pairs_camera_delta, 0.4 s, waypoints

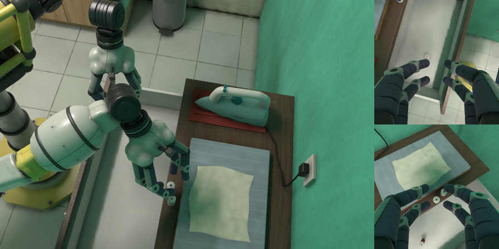R -51 179 1228, 37 71 60, -64 66 -39, 41, tips 29 -34 234, 29 33 235, -29 33 235, -29 -33 235. L -253 -86 1369, -3 74 68, -99 6 -11, 42, tips 29 34 235, 29 -33 235, -29 -34 235, -29 34 234. Camera 1463, 7 -46 -89

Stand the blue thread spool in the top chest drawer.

R: position x=+10 y=+33 z=+44 rotation rx=+0.0 ry=+0.0 rz=-0.1 grip=+1 thumb thumb_x=+0 thumb_y=+0 thumb_z=+0 index index_x=+0 index_y=+0 index_z=+0 middle middle_x=+0 middle_y=+0 middle_z=+0 ring ring_x=+0 ring_y=+0 ring_z=+0 | L: position x=+0 y=+0 z=+0 grip=-1 thumb thumb_x=+0 thumb_y=+0 thumb_z=+0 index index_x=+0 index_y=+0 index_z=+0 middle middle_x=+0 middle_y=+0 middle_z=+0 ring ring_x=+0 ring_y=+0 ring_z=+0
